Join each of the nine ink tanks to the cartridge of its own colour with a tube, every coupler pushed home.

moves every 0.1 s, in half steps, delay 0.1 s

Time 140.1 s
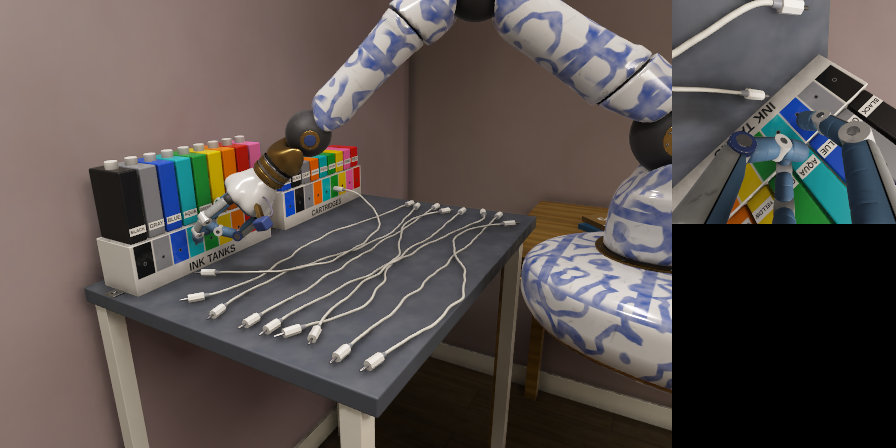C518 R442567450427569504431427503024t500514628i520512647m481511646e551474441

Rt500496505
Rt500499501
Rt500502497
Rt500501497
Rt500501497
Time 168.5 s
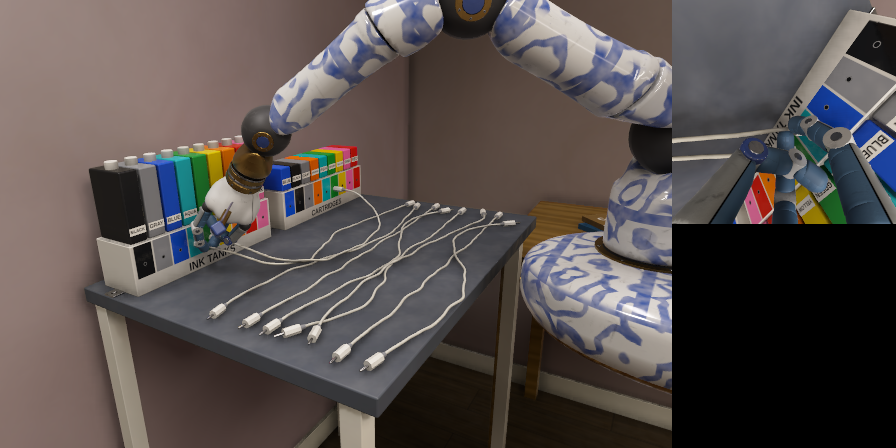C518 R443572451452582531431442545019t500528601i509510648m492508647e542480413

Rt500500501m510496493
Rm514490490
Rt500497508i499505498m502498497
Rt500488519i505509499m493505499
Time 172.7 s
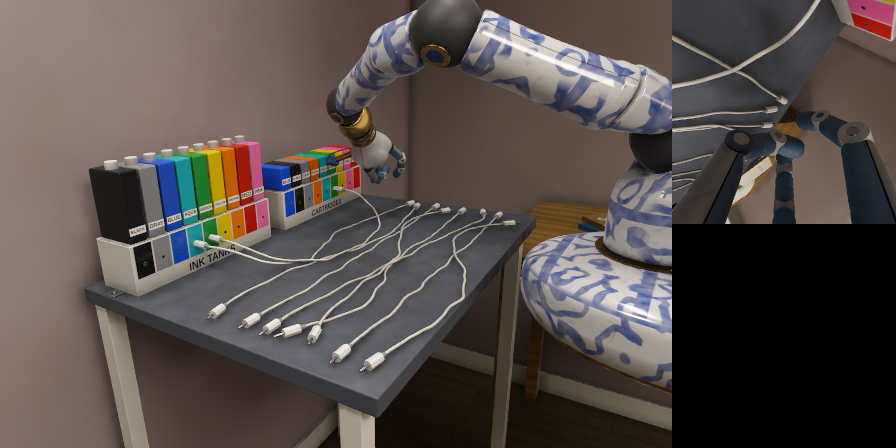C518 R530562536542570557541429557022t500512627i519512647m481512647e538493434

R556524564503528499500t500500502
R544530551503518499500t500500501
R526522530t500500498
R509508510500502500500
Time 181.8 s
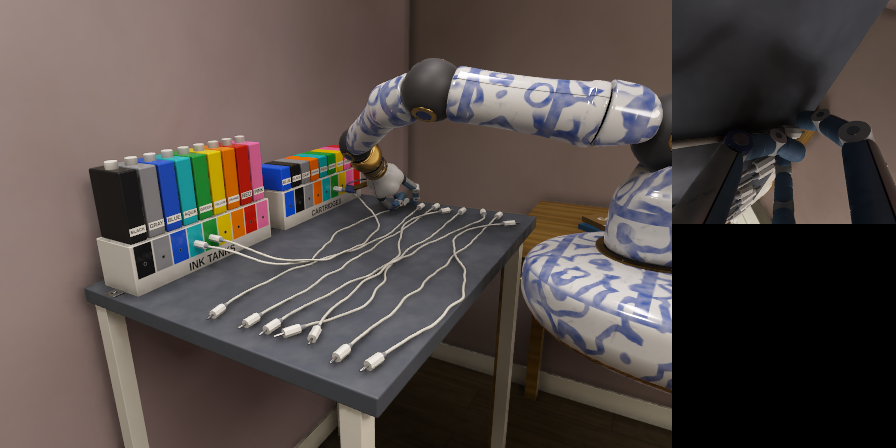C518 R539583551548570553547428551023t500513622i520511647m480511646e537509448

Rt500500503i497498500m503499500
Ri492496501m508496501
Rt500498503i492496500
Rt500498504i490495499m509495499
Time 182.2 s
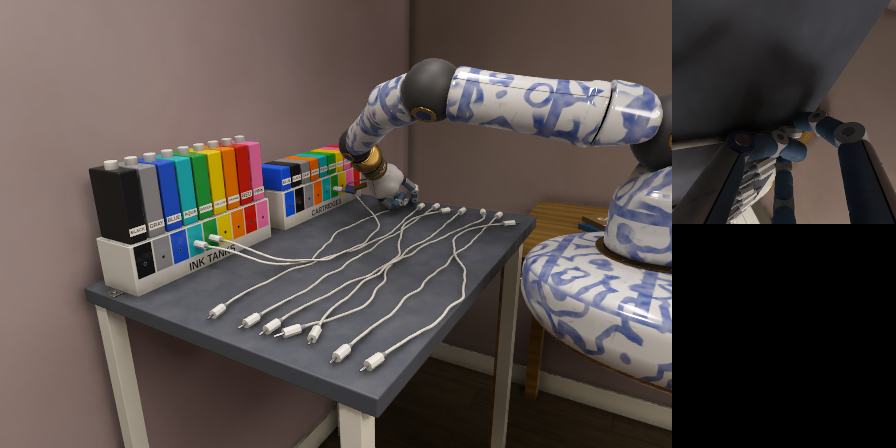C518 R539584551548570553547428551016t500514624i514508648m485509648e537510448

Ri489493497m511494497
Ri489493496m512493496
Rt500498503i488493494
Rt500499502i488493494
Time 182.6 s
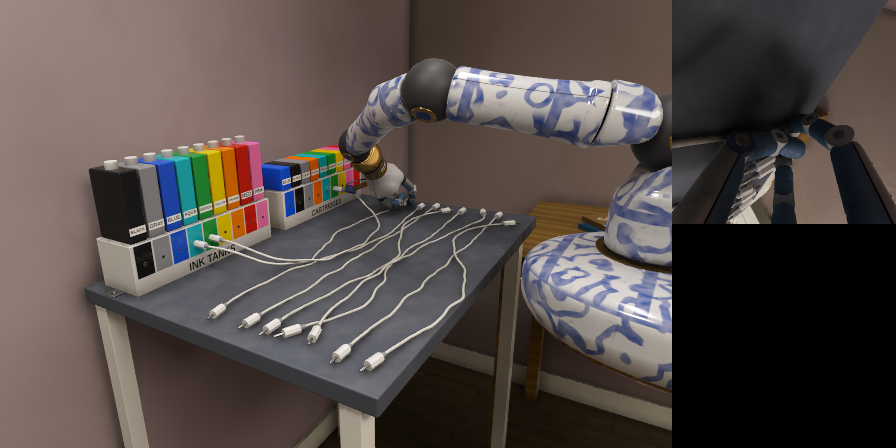C518 R539583551548569554547428551011t500513627i512507648m488507648e537510448

Rt500499498
Rt500495501
Rt500490503
Rt500497500
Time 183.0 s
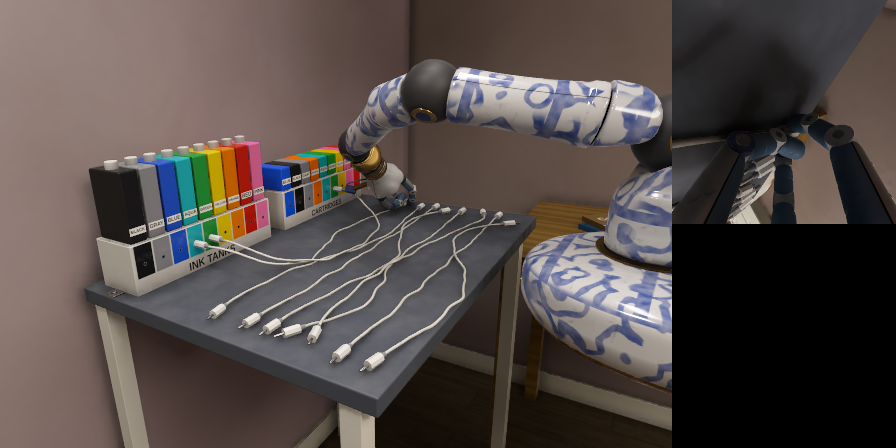C518 R539583551549569554547427551009t500511626i512505648m488506648e537510448

Rt500497499i488495495
R501510498t500501497i488496495m511497495
Rt500511488
Rt500515483
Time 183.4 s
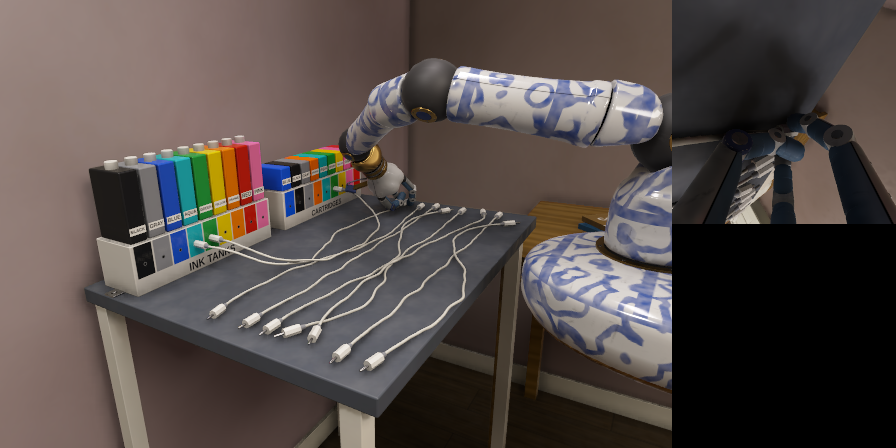C518 R539583551548569554547428551010t500512622i512505648m488506648e537510448

Rt500513484m511495495
Rt500507488
Rt500503492
Rt500501496
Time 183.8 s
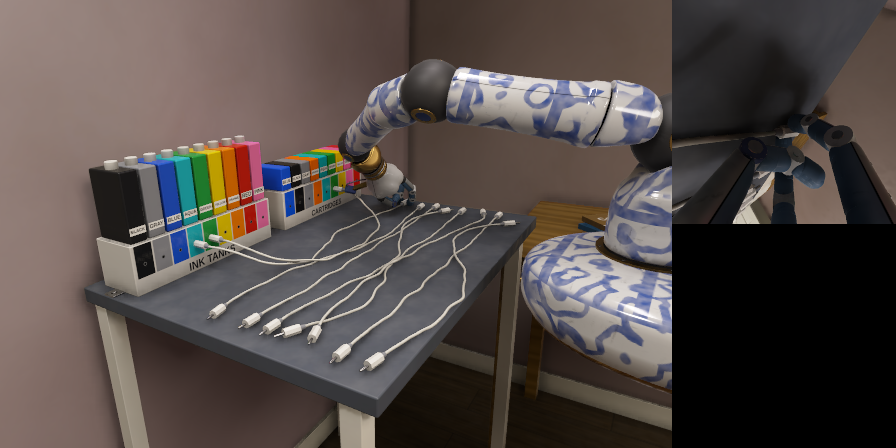C518 R539583551549569554546427551021t500528602i512506648m488507649e537510447

hold
hold
hold
R500484500498492499500
R501462498497482501500
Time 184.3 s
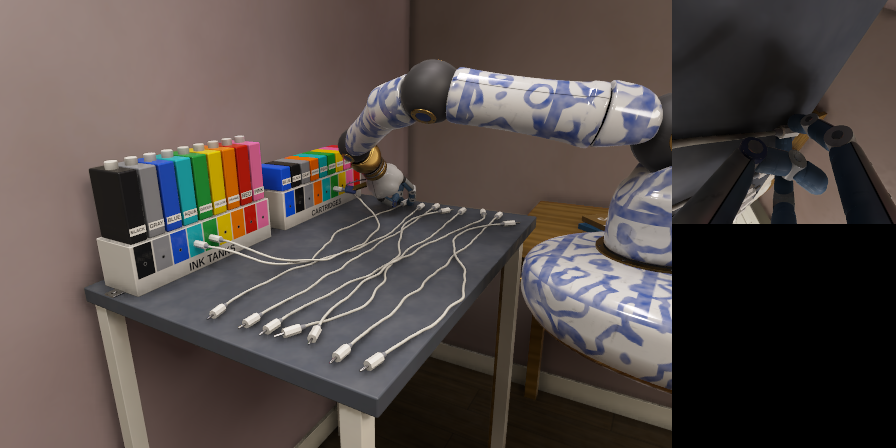C518 R539582551548569555545427552020t500528600i512504648m487505648e537509447

R497450497497472503500t500500502i489497495m511498495
R496452494497466503500i489499496
R492458494497462501500
R489460491497462501500t500500499m511499496
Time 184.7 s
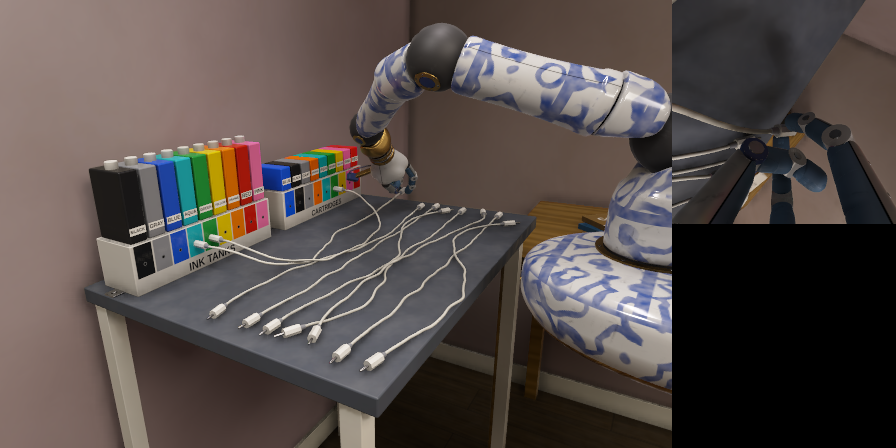C518 R537573550532571563532429563019t500528602i512503648m487504648e539494441

R485464489495462502500t500500498
R482466491495462502500
R478470491496462500500
R473474487496462500500
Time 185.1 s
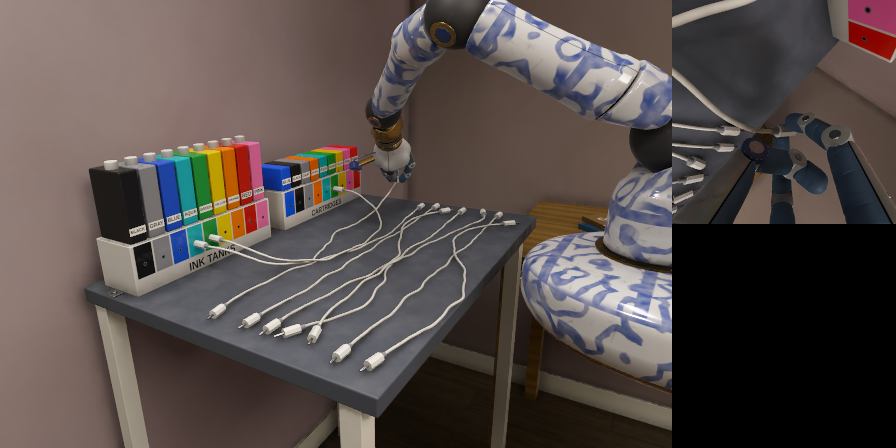C518 R533566548515573567516431571019t500528600i512503648m487504648e544483439

R469480485496460500500
R469484485496460500500
R469488487494462500500
R465492486494462500500
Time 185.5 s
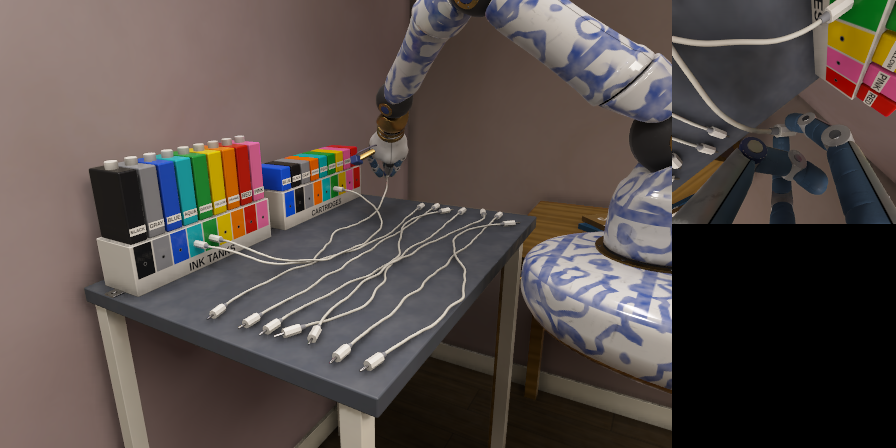C518 R525562545494575566492434575019t500528600i511503648m487504649e555470441

R465494486494462500500
R466496484494460500500
R465498486496460500500
R465500486496460500500
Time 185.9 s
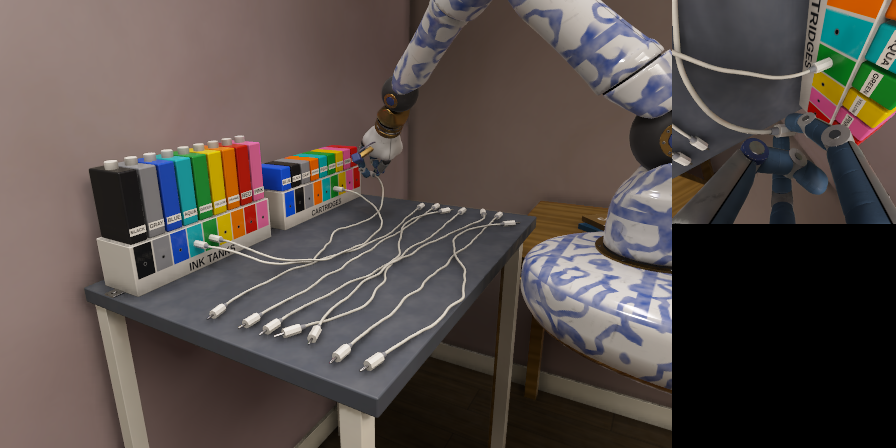C518 R517561542477577559470437571019t500528600i511503648m487504649e565464449

R465502486494460500500
R464504487494462498500
R465510490494462498500
R464514492494460498500
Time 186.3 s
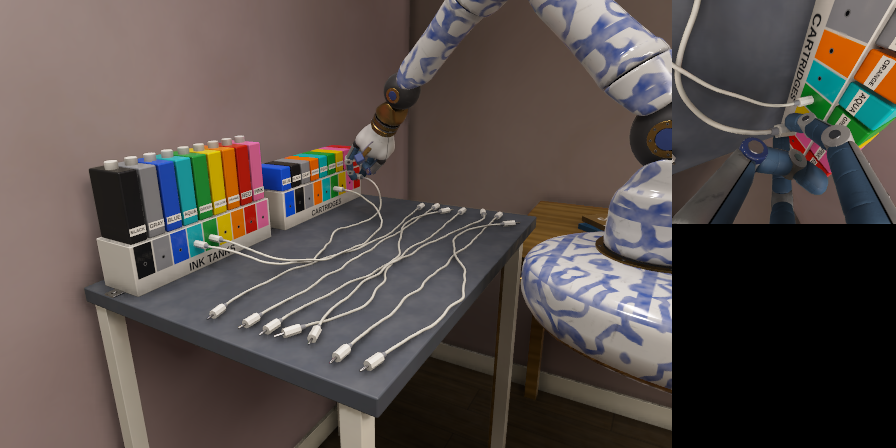C518 R509562538463580548449440562019t500528600i511503648m487504649e575464460

R467518497496460498500
R468526500496462498500
R470536505496470498500
R474540511496478500500
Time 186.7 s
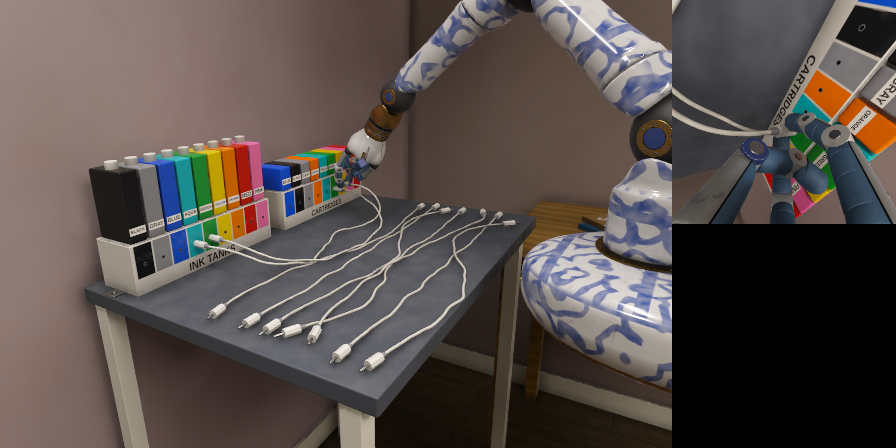C518 R502567538454582535434442547019t500528600i511503648m487504649e583471473

R484530507497488501500
R495512502
hold
hold
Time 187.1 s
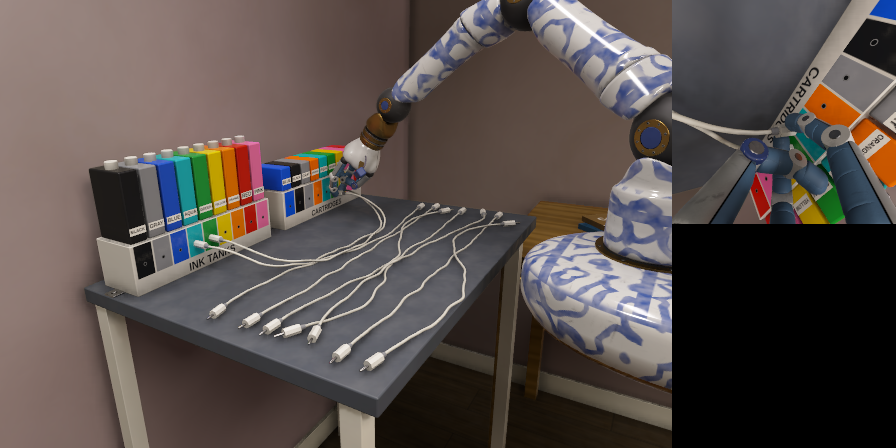C518 R500571539452582532431442544019t500528600i511503648m487504649e583476477

R501502498503502503500
R502502496505504509500
R498500499506504507500
R497500503
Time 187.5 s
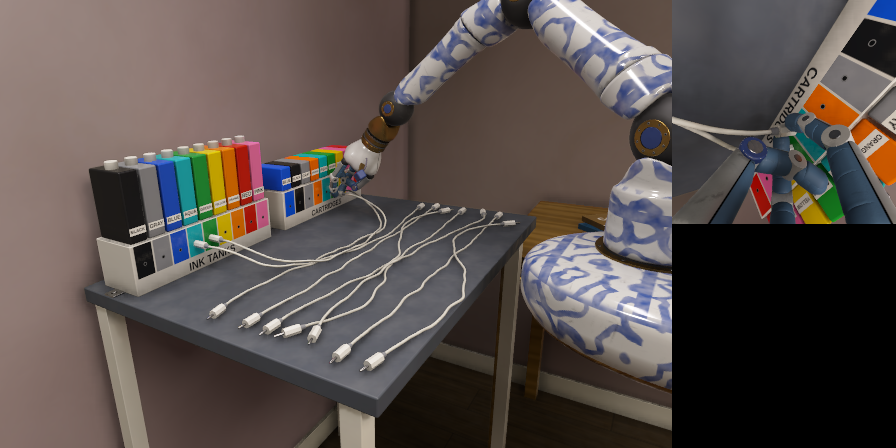C518 R500571539449579535435438544019t500528600i511503648m487504649e583475476

R491500505500500500500
R491500507
R488500508
R489500506
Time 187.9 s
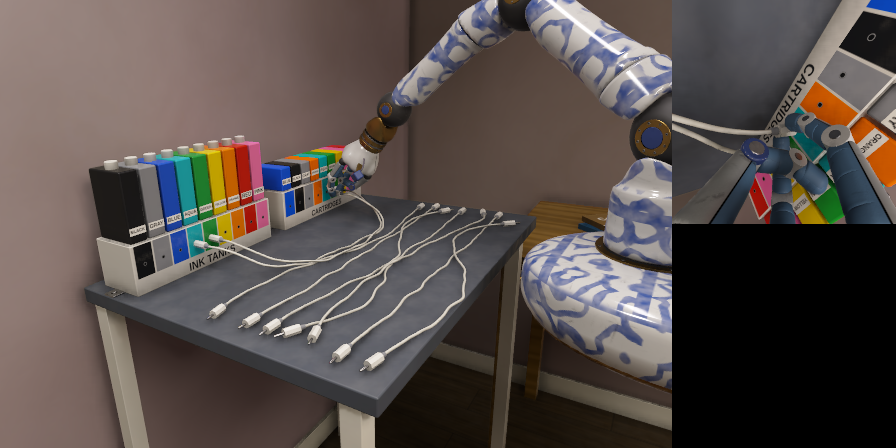C518 R497571540450579535435439544019t500528600i511503648m487504649e582476476

hold
hold
R498500499
hold
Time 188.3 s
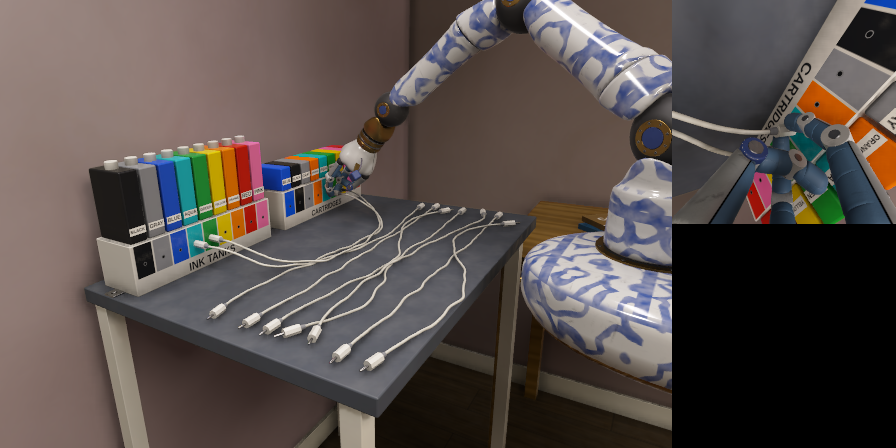C518 R497571541449579535435439544019t500528600i511503648m487504648e581477476

hold
R495500502
R491500505
R491500505
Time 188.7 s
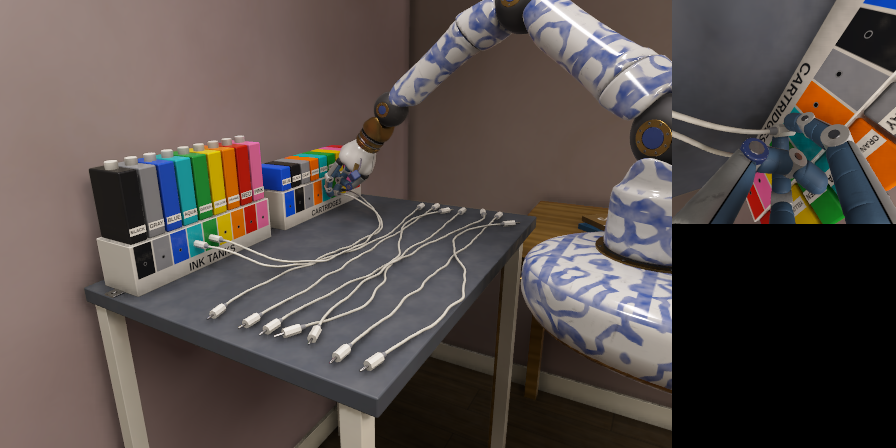C518 R496571541450579535435439544019t500528600i511502648m487503648e581477476

R491498505
hold
R497500503
hold
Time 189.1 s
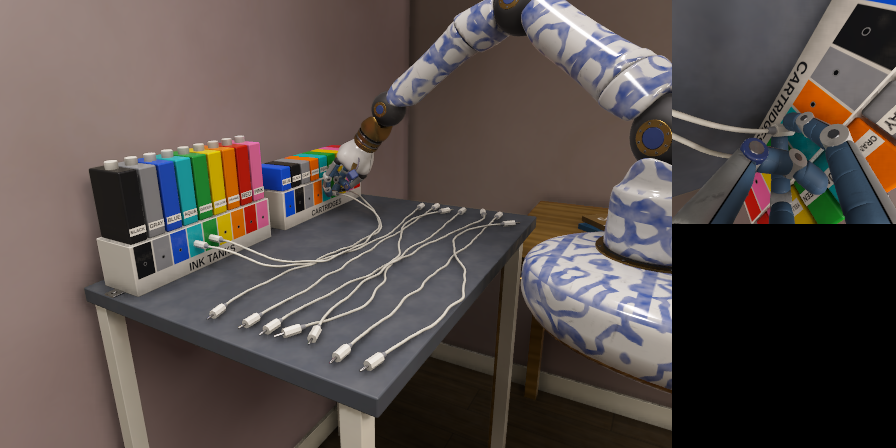C518 R495571541450579535435439544019t500528600i511501648m487502648e580478477

hold
Rt500500501i507504500m493504500
Rt500500502
Ri507504499m493504499
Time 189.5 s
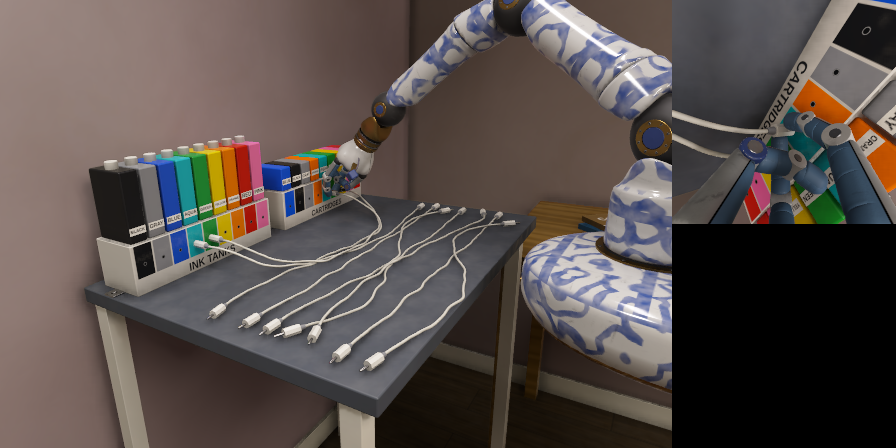C518 R495571542449579535435439544024t500528601i515503647m483504648e580478477

Ri507506500m494505500
Rt500500498i504506500m498505500
Ri502505500
Ri500503500m501502499
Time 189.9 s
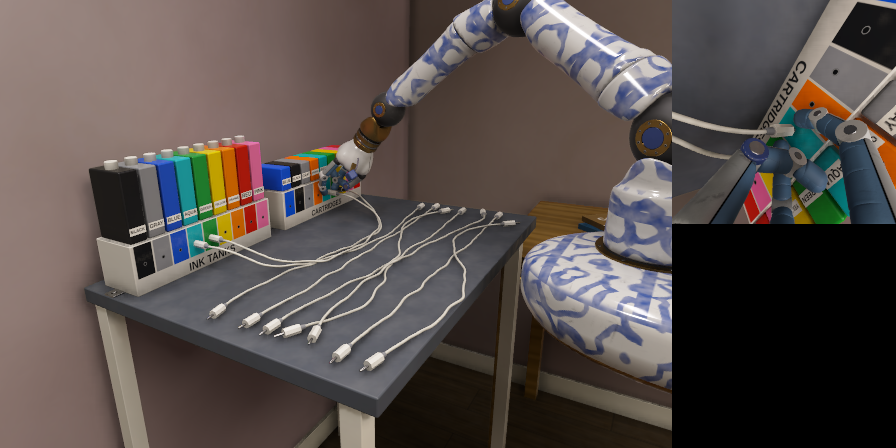C518 R495571542449579535435439544033t500528600i520510647m480510647e580478477

Rm501501499
Ri499503499
Rt500500501i499503500
Ri499504500
Rt500500502i500504501
R503500499i501504501
R520502489497498497500i501503502
R535504478495496491500i502502502
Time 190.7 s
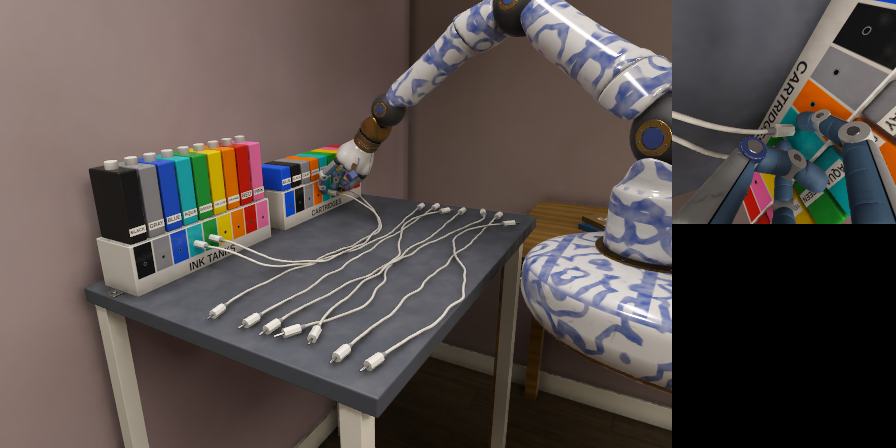C518 R496571541450579535434439544033t500528602i519513647m480510647e581477477

R527502481496496494500i501499500m500501500
R512502492497498497500i500497499
Ri499498499
hold
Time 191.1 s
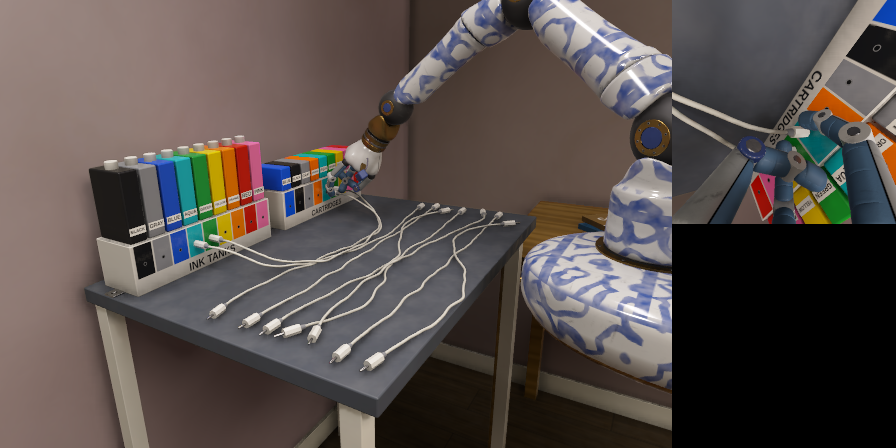C518 R500572538452582532431442544034t500528602i521512647m480511647e583475477

Ri491495499m508495500
Ri491495500
Ri491495499m509495499
Ri490494497m511494497
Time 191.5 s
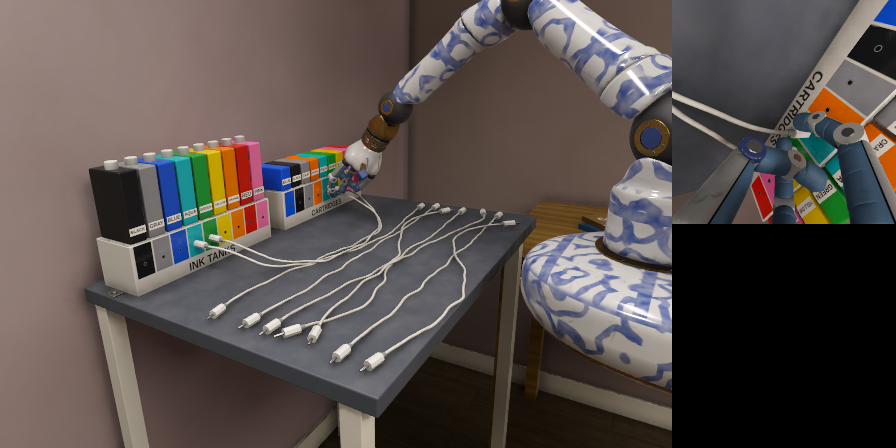C518 R500572538452582532431443544025t500528602i515509647m485508647e583475477

Ri491495497
Ri493496497m508496497
Ri489494495m511495495
Ri487494494m514494493
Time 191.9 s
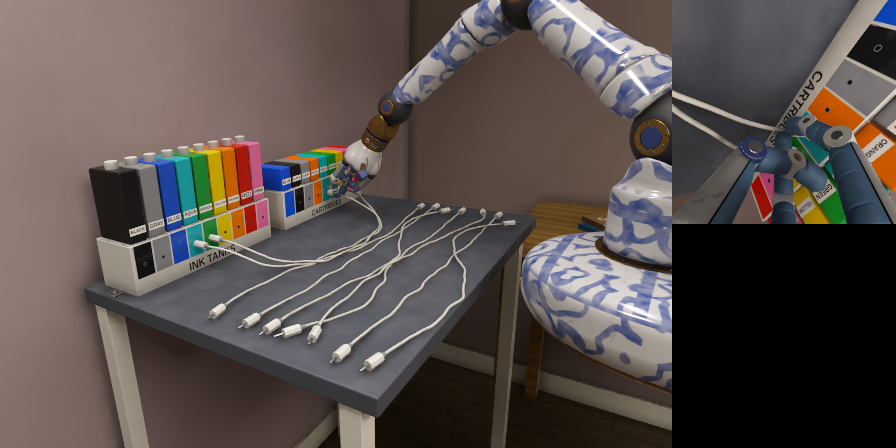C518 R500572538452582532431443544015t500528602i509504646m492504646e583475477

Rt500500499i486494493m515494491
Ri484495491m517495490
Ri483495490m518496490
Rt500500501i482497490m519498490
hold
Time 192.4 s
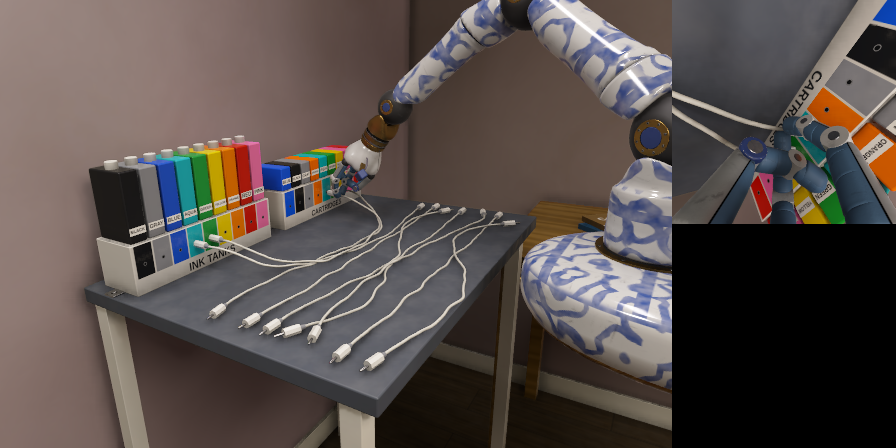C518 R500572538452582532431442544013t500528601i508503646m492503646e583475477

R500500500
R491496507
R479494513
R473494517
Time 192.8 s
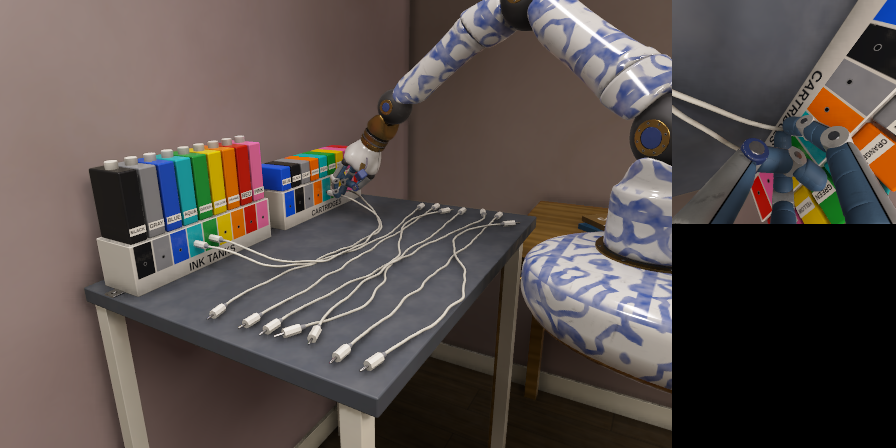C518 R499572539452582532431443544013t500528602i508500646m493500646e582477477

R471494518t500500498i494504498m505504498
R468494519i492510499m507511499
R468496519i493511500m505512500
R474500515t500500501i493511501m504512501
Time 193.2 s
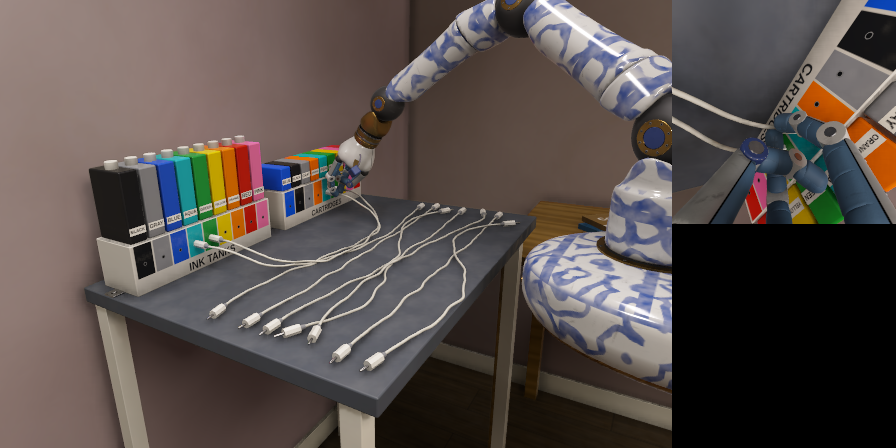C518 R496571541453583531430444545018t500528601i508492642m492492642e580479478

R475502513t500500502i495512504m503513504
R479504513i497513505m501514506
R483506510
R497508503
